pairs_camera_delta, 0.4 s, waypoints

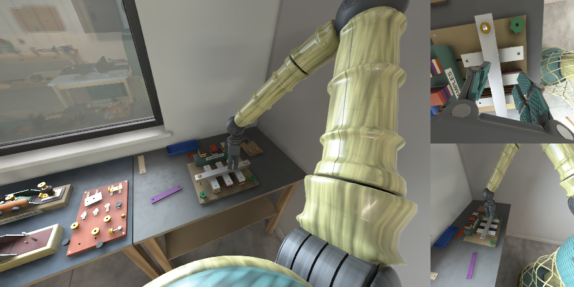R 93 100 856, 1 78 63, -6 63 -77, 56. Base. Camera 757, 0 -77 -63

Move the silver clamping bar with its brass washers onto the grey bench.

position x=-46 y=+32 z=+32 rotation rx=-0.1 ry=-19.6 rz=-15.3 | base forward=+1 left=+0 turn_left=+0.0
